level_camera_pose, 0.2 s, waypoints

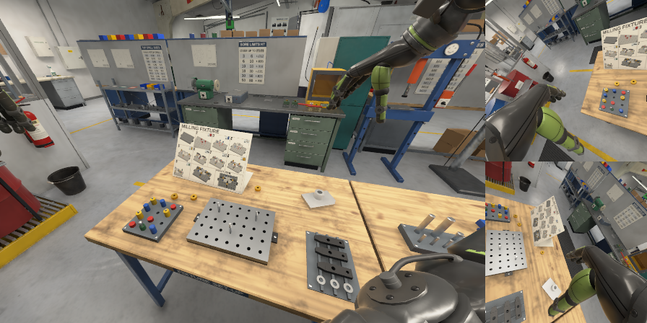R 263 115 396, 0 100 0, -50 0 87, 96, tips 15 -12 123, 21 106 124, 4 106 125, -13 107 122, -28 104 102. L -417 127 275, 0 100 0, 50 0 -87, 96, tips 15 12 123, 21 -106 124, 4 -106 125, -13 -107 122, -28 -104 102. Base. Head -30 33. Camera 591, 0 55 84, 100 0 0
R566529349500600500450500587096t500500500i500500500m500500500r500500500l500500500 L396532319500600500550500413096t500500500i500500500m500500500r500500500l500500500 B500500500 E500500

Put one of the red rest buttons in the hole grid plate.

B513499436
